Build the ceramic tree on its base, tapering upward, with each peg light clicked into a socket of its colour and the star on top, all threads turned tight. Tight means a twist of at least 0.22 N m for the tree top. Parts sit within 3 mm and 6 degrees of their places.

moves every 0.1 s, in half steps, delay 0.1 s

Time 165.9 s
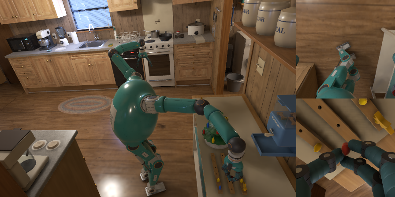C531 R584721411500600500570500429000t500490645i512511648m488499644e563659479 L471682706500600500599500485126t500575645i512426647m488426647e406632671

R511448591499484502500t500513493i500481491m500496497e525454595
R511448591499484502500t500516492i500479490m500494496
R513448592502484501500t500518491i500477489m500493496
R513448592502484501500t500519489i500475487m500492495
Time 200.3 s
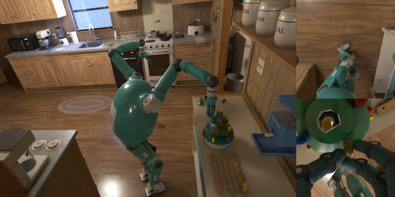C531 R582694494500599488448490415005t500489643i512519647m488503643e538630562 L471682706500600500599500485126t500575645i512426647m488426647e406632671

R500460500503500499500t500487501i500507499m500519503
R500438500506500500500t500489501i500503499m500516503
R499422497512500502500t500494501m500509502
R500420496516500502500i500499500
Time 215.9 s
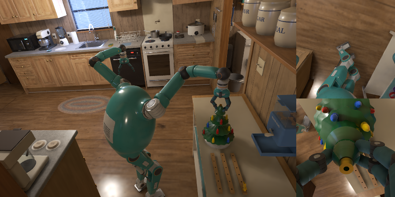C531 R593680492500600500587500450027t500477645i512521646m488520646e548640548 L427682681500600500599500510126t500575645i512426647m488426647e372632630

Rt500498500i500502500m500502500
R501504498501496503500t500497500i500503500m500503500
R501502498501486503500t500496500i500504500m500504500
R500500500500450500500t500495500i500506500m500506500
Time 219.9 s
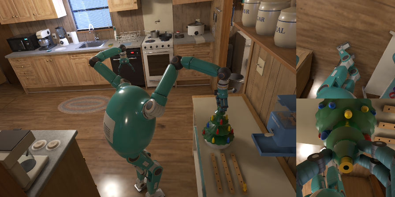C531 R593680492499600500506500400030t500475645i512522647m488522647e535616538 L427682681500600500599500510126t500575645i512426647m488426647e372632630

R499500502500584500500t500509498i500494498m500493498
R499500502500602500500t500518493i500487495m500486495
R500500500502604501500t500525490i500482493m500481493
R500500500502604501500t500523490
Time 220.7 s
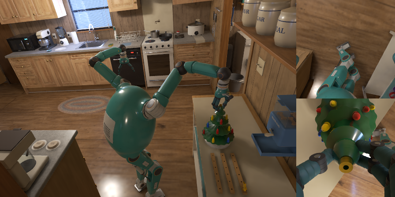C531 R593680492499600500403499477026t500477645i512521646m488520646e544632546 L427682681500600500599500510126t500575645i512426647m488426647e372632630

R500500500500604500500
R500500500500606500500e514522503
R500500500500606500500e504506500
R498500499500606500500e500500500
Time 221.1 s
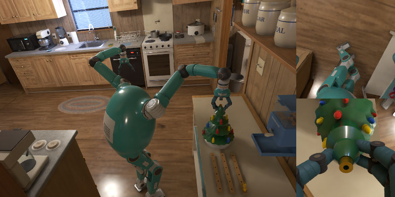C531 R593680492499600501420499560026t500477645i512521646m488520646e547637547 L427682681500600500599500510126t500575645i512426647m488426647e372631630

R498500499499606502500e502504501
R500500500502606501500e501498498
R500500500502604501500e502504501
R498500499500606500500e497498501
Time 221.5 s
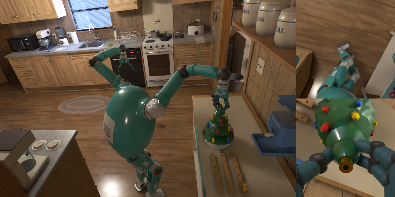C531 R593680492500600501476499597026t500477645i512521646m488520646e547637547 L427682681500600500599500510126t500575645i512426647m488426647e372632630

R500500500499606502500e499502502
R500500500500604500500e497498501
R500500500500606500500e503502499
R500500500502606501500e497498501
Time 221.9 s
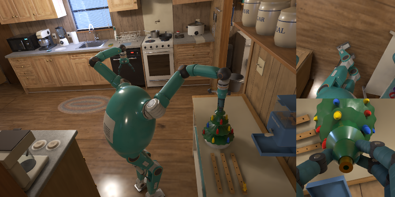C531 R593680492500600500552500585026t500477645i512521646m488520646e547637547 L427682681500600500599500510126t500575645i512426647m488426647e372632630

R500500500502606501500e499502502
R500500500500606500500e497498501
R499500502499604502500e499502502
R500500500500606500500e500500500
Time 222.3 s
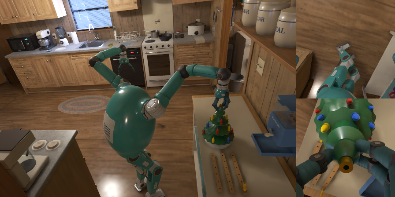C531 R593680492500600500597500524026t500477645i512521646m488520646e547637547 L427682681500600500599500510126t500575645i512426647m488426647e372632630

R500500500500606500500e506510502
R500500500500606500500
R500500500500598500500
R500500500500562500500
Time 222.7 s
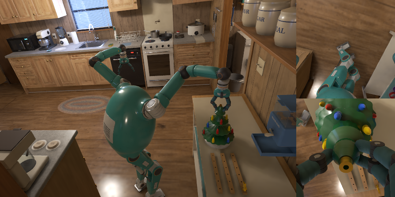C531 R593680492499600500581501441026t500477645i512521646m488520646e549642548 L427682681500600500599500510126t500575645i512426647m488426647e372631630

hold
hold
hold
R500500500500504500500t500512496i500491497m500490497
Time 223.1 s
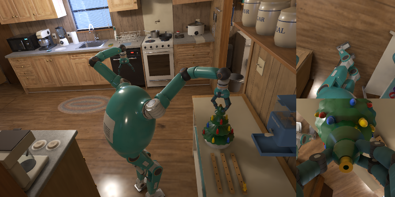C531 R593680492499600500575500433026t500477645i512521646m488520646e550643548 L427682681500600500599500510126t500575645i512426647m488426647e372631630

R500500500500506500500t500499500i500499500m500499500
Rt500499500i500501500m500501500
Rt500498500i500503500m500503500
R500500500500498500500t500497500i500504500m500504500
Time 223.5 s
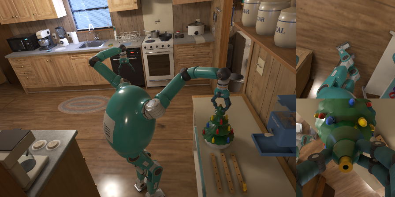C531 R593680492499600500573500432031t500475645i512523646m488522647e550643548 L427682681500600500599500510126t500575645i512426647m488426647e372631630

R500500500500488500500t500495500i500506500m500508500e496490499
R500500500500452500500i500505500m500506500
R499500502500416500500t500498500
R500498500500398500500e482466496
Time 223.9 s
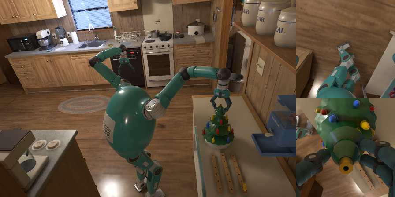C531 R593680492500600500592500460041t500470645i512528646m488528647e548640548 L427682681500600500599500510126t500575645i512426647m488426647e372632630

R498500499500396500500
R500500500500396500500e480460490
R500504500500394500500
R500498500500394500500
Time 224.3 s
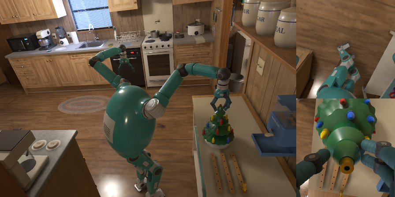C531 R593680492499600501589500545042t500470645i512529646m488529647e544632546 L427682681500600500599500510126t500575645i512426647m488426647e372632630

R501498498500394500500e480462486
R501500498500392500500
R501500498501394498500e477458481
R500500500501394498500
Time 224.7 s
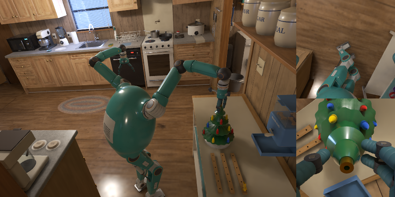C531 R593680492500600501530499595042t500470645i512529646m488529647e540624543 L427682681500600500599500510126t500575645i512426647m488426647e372632630

R500500500500394500500e477460476
R502502501498394499500
R502500501498396499500e490482488
R500498500500396500500e500500500
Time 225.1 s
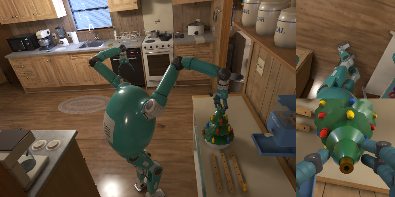C531 R593680492499600500463500593042t500470645i512529646m488529647e536617538 L427682681500600500599500510126t500575645i512426647m488426647e372632630

R502500501500394500500e503506503
R502500501500394500500e500500500
R500498500500394500500e498498499
R500498500501394498500e501502503
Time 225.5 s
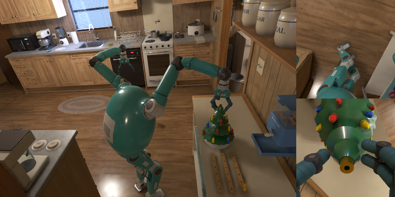C531 R593680492499600500408499538042t500470645i512529646m488529647e536617538 L427682681500600500599500510126t500575645i512426647m488426647e372632630

R501502503500396500500e502506505
R501498503500394500500e497498501
R499500502500394500500e498498499
R497498501500394500500e499500502
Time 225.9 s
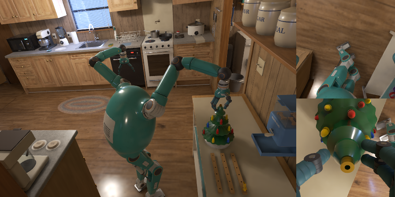C531 R594680492499600500407499462042t500470645i512529646m488529647e536617539 L427682681500600500599500510126t500575645i512426647m488426647e372631630

R497502501500394500500e500504504
R499500502501396498500e494494498
R499500502500394500500e496496499
R498498499500392500500e498498499
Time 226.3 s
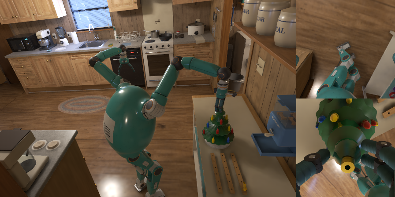C531 R593680493499600500462500408042t500470645i512529646m488529647e536617539 L427682681500600500599500510126t500575645i512426647m488426647e372631630

R498500499500400500500e497496497
R500500500500438500500
R500500500
hold
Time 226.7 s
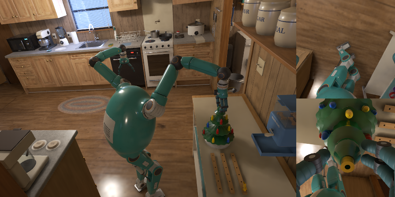C531 R593680492499600500509500400042t500470645i512529646m488529647e535616538 L427682681500600500599500510126t500575645i512426647m488426647e372632630

hold
R500500500500502500500t500504500i500495500m500495500
R500500500500504500500
R500500500500506500500t500504500m500495500
Rt500504500i500496500m500495500
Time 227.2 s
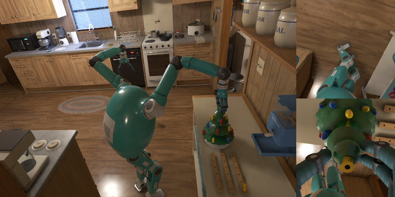C531 R593680492499600500507500400035t500473645i512525646m488525647e535617538 L427682681500600500599500510126t500575645i512426647m488426647e372632630

R500500500500504500500t500504500i500496500m500495500
R500500500500512500500t500504500i500499500m500499499
R499500502500546500500t500504499i500497499m500496498
R502500501500584500500t500513496i500490497m500489497
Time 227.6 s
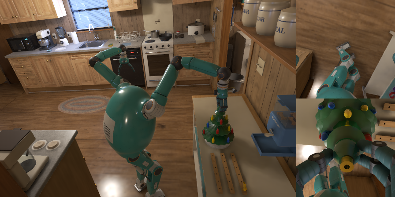C531 R593680492499600500498500400030t500476645i512523647m488523647e536618540 L427682681500600500599500510126t500575645i512426647m488426647e372632630

R502500501500602500500t500521491i500483494m500482494
R502500501500604500500t500522490i500481493m500481493
R501500498500606500500t500523490i500481493m500481493
R501500498500606500500
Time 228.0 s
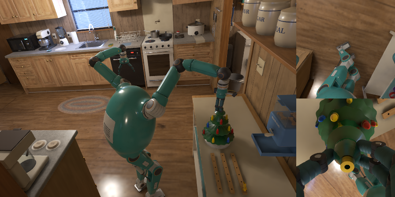C531 R593680492499600500424499435026t500478645i512522646m488521646e541627544 L427682681500600500599500510126t500575645i512426647m488426647e372632630

R501500498500606500500
R501500498500604500500
R501500498500606500500e519532507
R499500497502606501500
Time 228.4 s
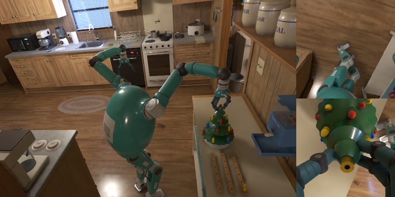C531 R594680492499600500400499498026t500478645i512522646m488521646e546635547 L427682681500600500599500510126t500575645i512426647m488426647e372632630

R499500497502606501500e508514501
R499500497499606502500e505504498
R498500499500606500500e497498501
R499500497500606500500e500500500
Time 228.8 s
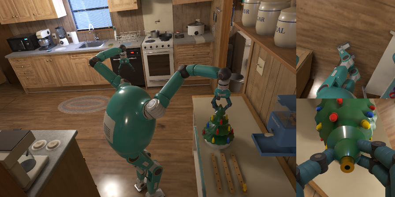C531 R594680492499600501436499577026t500478645i512522646m488521646e547637547 L427682681500600500599500510126t500575645i512426647m488426647e372632630

R498500499500604500500e500500500
R498500499500606500500e503502499
R498500499502606501500e497498501
R498500499499606502500e502504501
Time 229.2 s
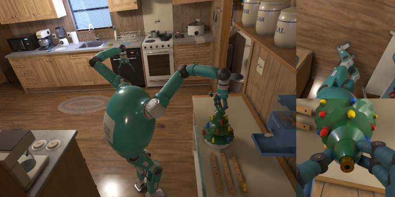C531 R593680492500600501508499600026t500478645i512522646m488521646e547637547 L427682681500600500599500510126t500575645i512426647m488426647e372632630

R497500501500606500500e497498501
R497500501500606500500e500500500
R497500501502606501500e497498501
R499500502502606501500e500500500
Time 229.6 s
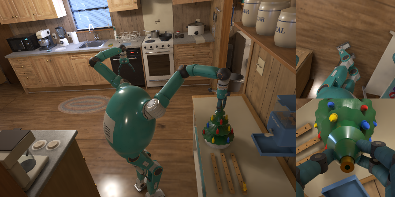C531 R593680492500600500570500572026t500478645i512522646m488521646e547637547 L427682681500600500599500510126t500575645i512426647m488426647e372632630

R499500502500606500500e500500500
R499500502499604502500e503508503
R499500502499606502500e497502503
R499500502500606500500
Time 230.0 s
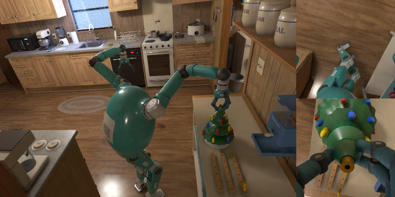C531 R593680492499600500600501502026t500478645i512522646m488521646e547638548 L427682681500600500599500510126t500575645i512426647m488426647e372631630

R499500502500606500500e511524504
R501500503500596500500
R502500501500562500500
R500500500
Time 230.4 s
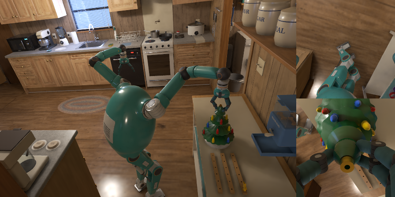C531 R593680492499600500576500435026t500478645i512522646m488521646e550643548 L427682681500600500599500510126t500575645i512426647m488426647e372631630

hold
hold
R500500500500504500500t500512496i500490497m500491497
R500500500500506500500t500501500i500499500m500499500
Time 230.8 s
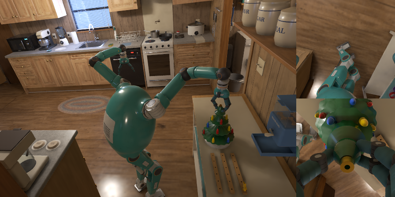C531 R593680492499600500572500431026t500478645i512522646m488521646e550643548 L427682681500600500599500510126t500575645i512426647m488426647e372631630

Rt500499500i500501500m500501500
Rt500498500i500503500m500502500
R500500500502498501500t500497500i500503500m500503500
R500500500502488501500t500495500i500505500m500506500
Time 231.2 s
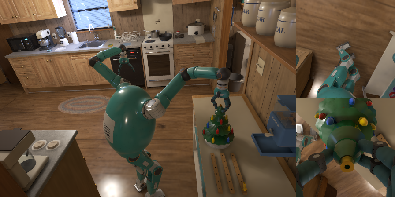C531 R593680492499600500572501430032t500475645i512525646m488524646e550643548 L427682681500600500599500510126t500575645i512426647m488426647e372631630

R500500500500452500500t500495500m500506500
R500500500498416499500m500504500e485472499
R500500500500398500500
R500500500500394500500e481464495
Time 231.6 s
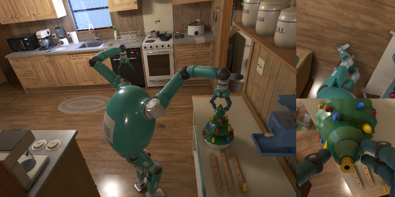C531 R593681492499600500599501486041t500470645i512529646m488529646e548639548 L427682681500600500599500510126t500575645i512426647m488426647e372632630

R501500498500394500500
R501500498500394500500e480462490
R501500498500394500500
R501500498501394498500
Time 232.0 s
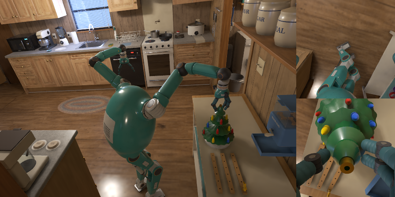C531 R593680492499600500585501552042t500470645i512529646m488529646e543631546 L427682681500600500599500510126t500575645i512426647m488426647e372632630

R501500498501394498500e478460483
R500500500500392500500
R500500500500394500500e478460479
R502500501500394500500
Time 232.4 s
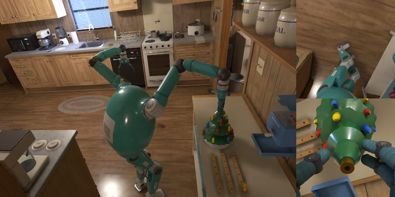C531 R593681492499600500523500597042t500470645i512529646m488529646e539622542 L427682681500600500599500510126t500575645i512426647m488426647e372632630

R502498501501394498500
R502500501499394497500e488480487
R502500501498394499500e496496499
R502500501500394500500e504504501
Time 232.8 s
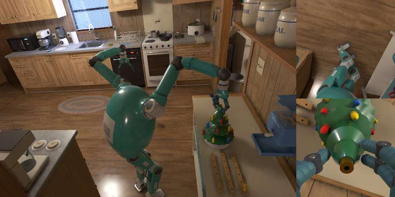C531 R593680492499600500446500584042t500470645i512529646m488529646e536618539 L427682681500600500599500510126t500575645i512426647m488426647e372632630

R502500501500394500500e500496496
R500500500500392500500e497496497
R500498500500392500500e497500501
R499500502500394500500e499500502
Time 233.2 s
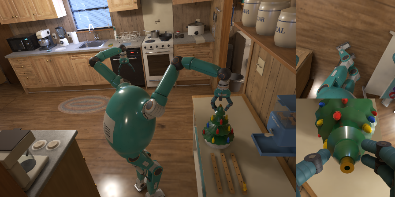C531 R594680492499600500402499521042t500470645i512529646m488529646e536618538 L427682681500600500599500510126t500575645i512426647m488426647e372632630

R499498502500394500500e497498501
R499500502500394500500e499500502
R499502502500394500500e500504504
R499500502501394498500e497500501
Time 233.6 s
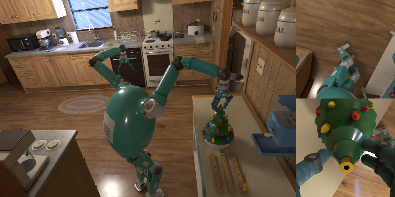C531 R593680492499600500416499445042t500470645i512529646m488529646e536617539 L427682681500600500599500510126t500575645i512426647m488426647e372632630

R499500502500394500500e496498500
R497498501500394500500e499500502
R498498499500392500500e501502503
R498502499500400500500e496496499
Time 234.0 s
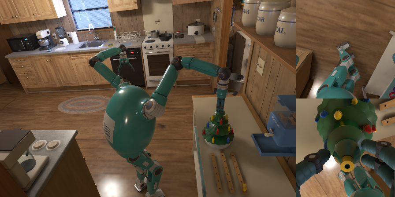C531 R593680492499600500490500400042t500470645i512529646m488529646e536617539 L427682681500600500599500510126t500575645i512426647m488426647e372632630

R500502500500438500500
R500498500500478500500
R500500500500496500500
hold
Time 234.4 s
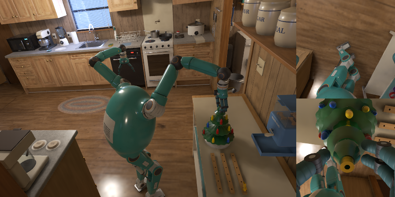C531 R593680492499600500509500400042t500470645i512529646m488529646e535616538 L427682681500600500599500510126t500575645i512426647m488426647e372632630

Rt500503500i500496500m500496500
R500500500500502500500t500504500
R500500500500504500500i500496500m500495500
R500500500500506500500t500504500i500496500m500496500
R500500500500506500500t500504500i500496500m500496500
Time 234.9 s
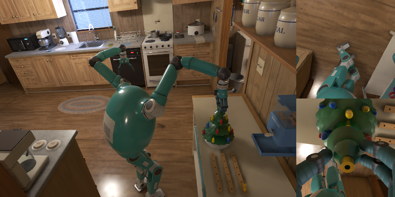C531 R593680492499600500506500400033t500475645i512525646m488524646e535617539 L427682681500600500599500510126t500575645i512426647m488426647e372632630

R500500500500504500500t500504500i500499500m500496500
R500500500500510500500t500499500i500501500m500499500
R500500500500546500500t500508497i500493498m500494498
R502500501500584500500t500517494i500486496m500487496
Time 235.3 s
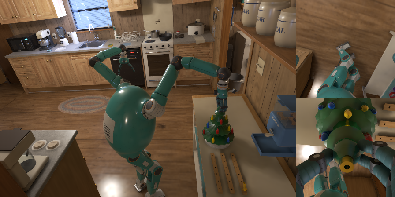C531 R593680492499600500490500400030t500476645i512524646m488523646e536618540 L427682681500600500599500510126t500575645i512426647m488426647e372632630

R502500501500602500500
R502500501500606500500i500487496
R503500499500606500500m500488496
R501500498500604500500t500516494
